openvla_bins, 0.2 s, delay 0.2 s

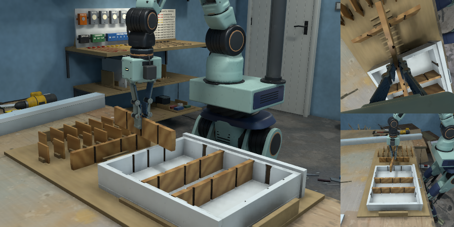R -81 21 1162, -2 96 27, 81 -14 57, 12. Base. Camera 1268, 1 -96 -26

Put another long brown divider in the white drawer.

140 131 117 129 64 110 0 128 128 128
